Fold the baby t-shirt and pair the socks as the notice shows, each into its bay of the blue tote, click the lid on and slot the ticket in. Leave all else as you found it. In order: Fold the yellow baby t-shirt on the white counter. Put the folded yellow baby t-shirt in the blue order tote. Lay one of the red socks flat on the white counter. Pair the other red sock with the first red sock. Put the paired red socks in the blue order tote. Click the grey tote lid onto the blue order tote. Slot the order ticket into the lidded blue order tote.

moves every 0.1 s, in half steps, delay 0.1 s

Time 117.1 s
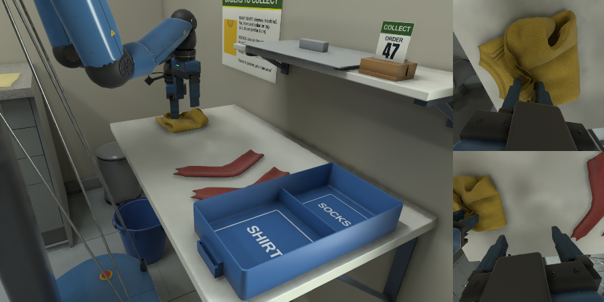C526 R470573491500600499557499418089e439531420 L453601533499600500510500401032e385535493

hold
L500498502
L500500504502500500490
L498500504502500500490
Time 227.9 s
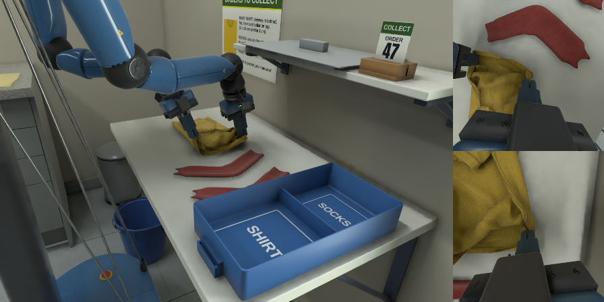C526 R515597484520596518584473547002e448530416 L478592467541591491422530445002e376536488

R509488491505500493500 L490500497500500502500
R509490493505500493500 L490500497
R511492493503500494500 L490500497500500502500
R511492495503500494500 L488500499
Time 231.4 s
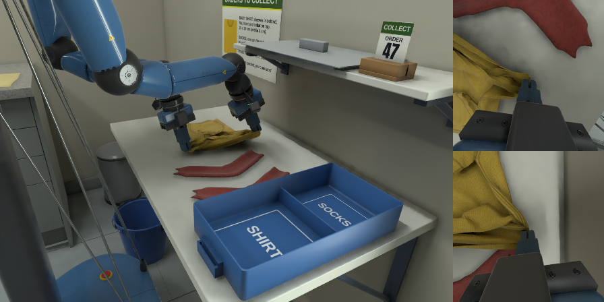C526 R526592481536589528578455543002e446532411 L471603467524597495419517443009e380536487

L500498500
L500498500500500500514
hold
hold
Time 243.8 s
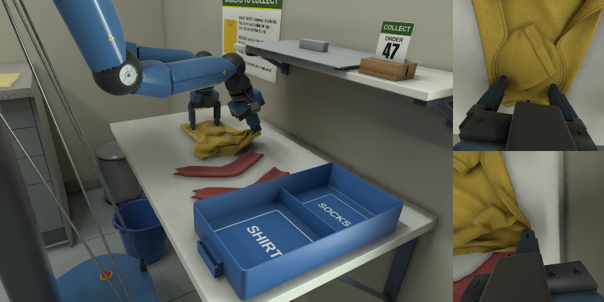C526 R526592481536589528578455543002e446532411 L482606521500600500409500458084e407530498

L487504512
L485504512
L485506512
L485506512
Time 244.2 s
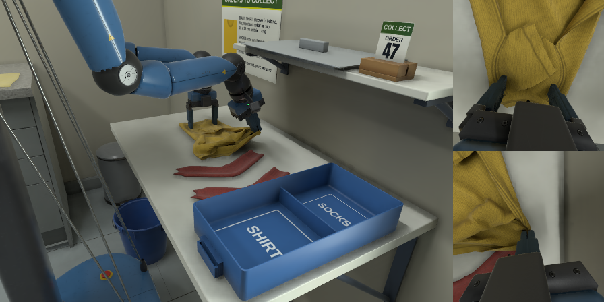C526 R526592481536589528578455543002e446532411 L480606523500600500409500458084e406530498

L485504514
L483506514
L483506514
L483504514
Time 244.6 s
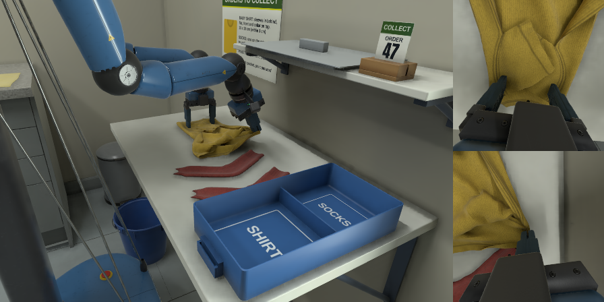C526 R526592481536589528578455543002e446532411 L477606526500600500409500458084e404531499

L483506514
L485506512
L485504512
L485506512
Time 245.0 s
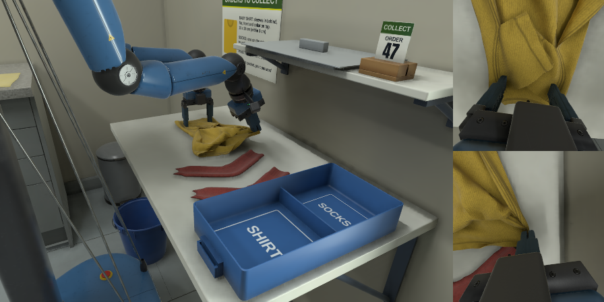C526 R526592481536589528578455543002e446532411 L475606529501600500409500458084e402531499

L487506510
L489504507
hold
L494506503
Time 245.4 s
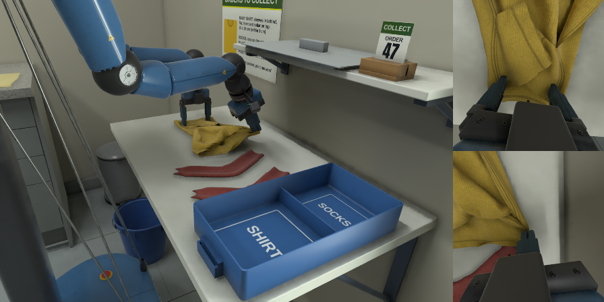C526 R526592481536589528578455543002e446532411 L473606530501600500409500458084e401531499

hold
hold
hold
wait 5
R497500508 L493504505
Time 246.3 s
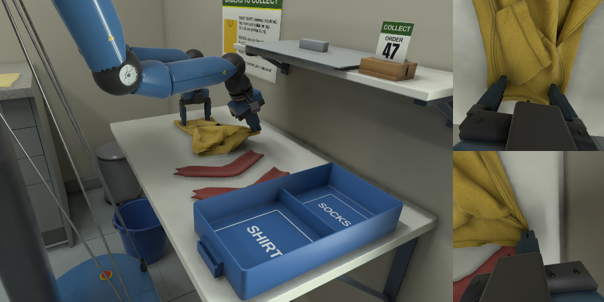C526 R526592481536589528578455543002e446532411 L473606531501600500409500458084e401531499

R490502517 L487504510
R488504519 L485506514
R486504522 L485504514
R488502521 L483504514500498502500
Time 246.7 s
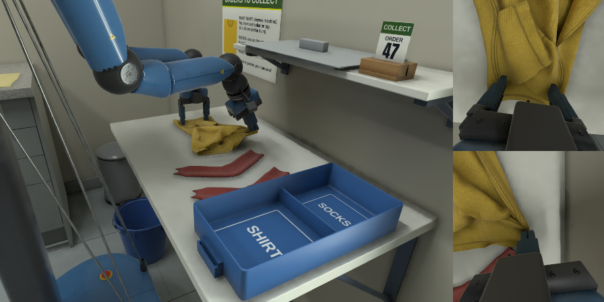C526 R524593484536589528578455543002e446532412 L471606533500600500409500458084e400532499

R490502517 L484506516
R490502515 L484506516
R488504517 L482504516
R488504519 L482504516
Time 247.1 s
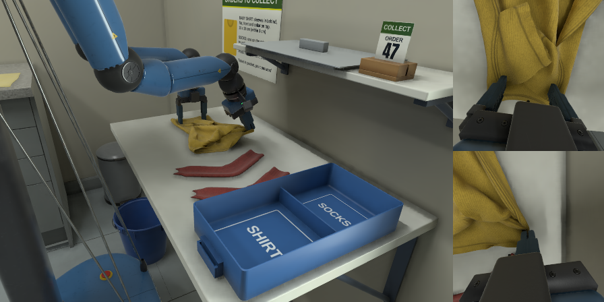C526 R521593488536589528578455543002e446531413 L469606536500600500409500458084e399532500

R486504520 L482506518
R486504518 L480504518500498500500
R486504518 L480504520
R486502520 L480506520
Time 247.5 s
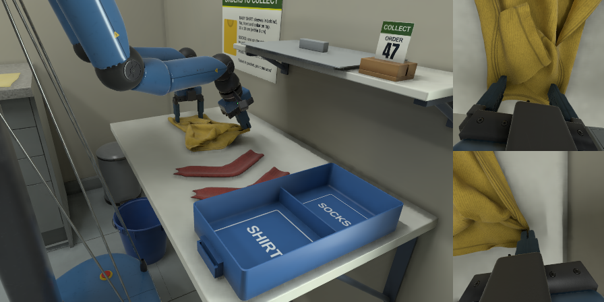C526 R518594492536589528578455543002e446531415 L465606540501600500410501457084e397532500

R486502520 L480504518
R486504520 L480504518500498502500
R484504522 L480506520
R486504522 L480504520
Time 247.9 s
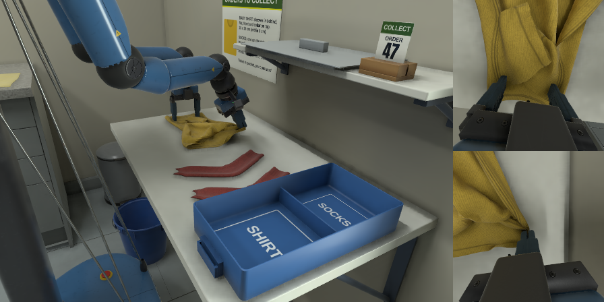C526 R515595496536589528578455543002e446530417 L462606544500600500410500456084e396533501

R486504520 L480504518
R486504518 L480506518
R486502518 L480504520500498502500
R486504520 L482504518
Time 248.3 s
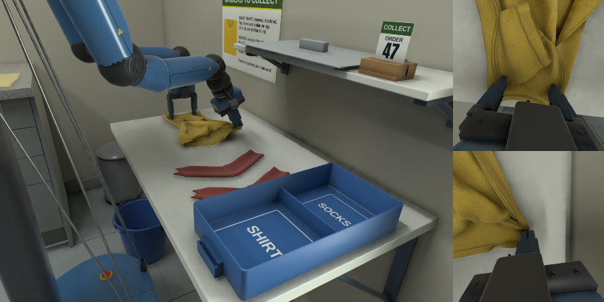C526 R512596501536589528578455543002e446530420 L458606548500600500410500456084e395533502

R486504520 L482506518
R488504517 L482506518
R488504517 L482504518
R490502517 L484504516
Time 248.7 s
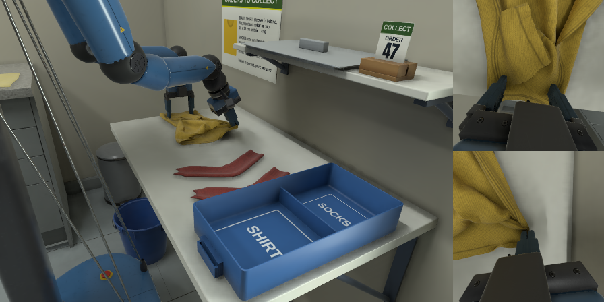C526 R509597505536589528578455543002e446529422 L455606552500600500411500455084e394533503

R490502515 L484506516500498502500
R490504515 L485504514
R492504515 L485504514
R493504511 L487506512
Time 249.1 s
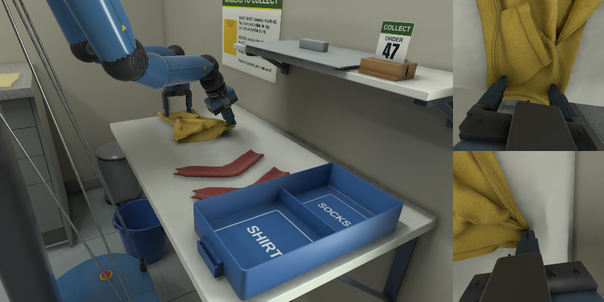C526 R507598508536589528578455543002e446528425 L452606555500600500411500455084e393533503

R493504511 L489504511
hold
L494506503
hold
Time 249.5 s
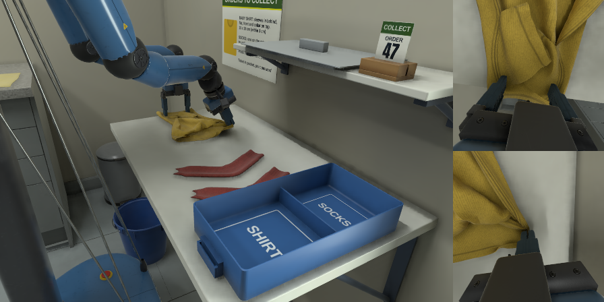C526 R506598510536589528578455543002e446527426 L451606557500600500411500455084e393533504

hold
L498498498
L498490498
L500482498
L500476496500500500493
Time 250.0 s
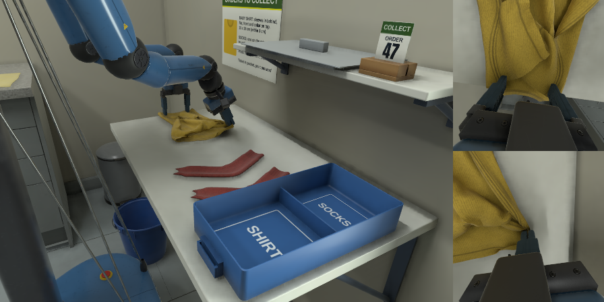C526 R506599510536589528578455543002e446527426 L451604557500600500411500455084e393533503

L501472492
L503470488500498500484
L503466475
L504464463500500502484
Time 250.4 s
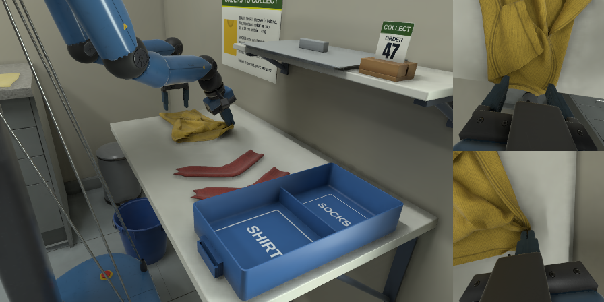C526 R506598510536589528578455543002e446527426 L451598555500600500411500454068e392533502

L504462447500500502500
L505462435500498500491
L505462425
L505462419500500500492
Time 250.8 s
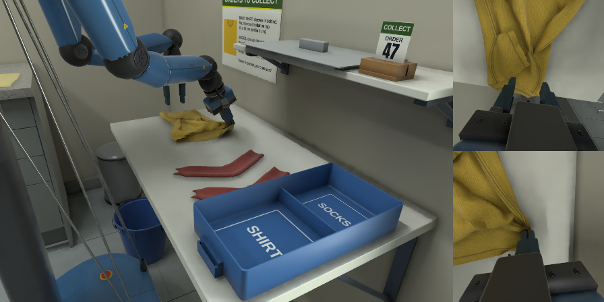C526 R506599510536589528578455543002e446527426 L452590542499600501412500453049e388534497

L505464417
L506466415498498500495
L505468421
L504474433
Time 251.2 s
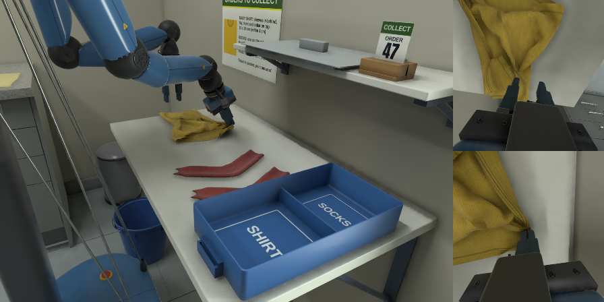C526 R506598510536589528578455543002e446527426 L453582524499600501412500453036e382535491

L503484459
hold
hold
hold
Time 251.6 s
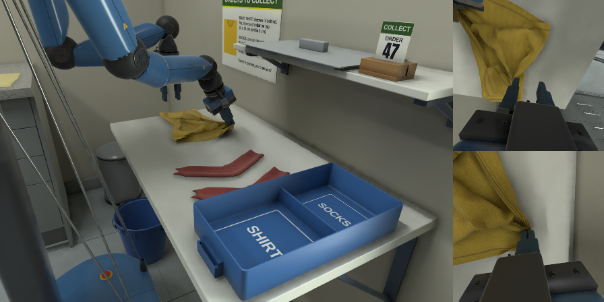C526 R506598510536589528578455543002e446527426 L454579517499600500412500453036e380535490

hold
R500500500500500504500 L501504492500500500497
R500500500503500508500 L504510483500500500496
R500500500503498512500 L507514477
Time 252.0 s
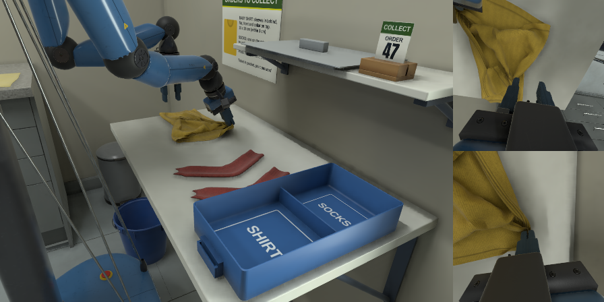C526 R506599510534590528579456543002e446527427 L454580516499600500412499453036e380535490

R502500500502498514500 L507516475
R502500500502498516500 L509518471
R500502500502498516500 L510520469500500500496
R500502500502498516500 L510522469
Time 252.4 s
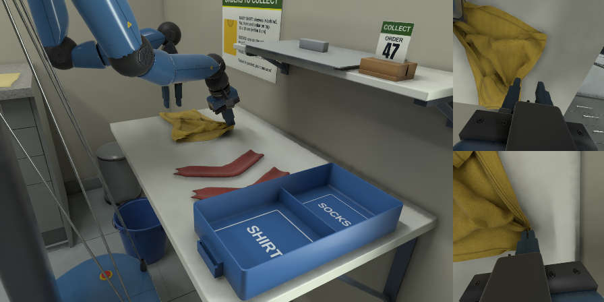C526 R506599510524592530583464543002e449526427 L456583510499600500412499453028e380535489

R500500500504498516500 L512524466
R502498500504498516500 L514526464500500498500
R500500500502498514500 L514526464
R500500500501500510500 L514528466
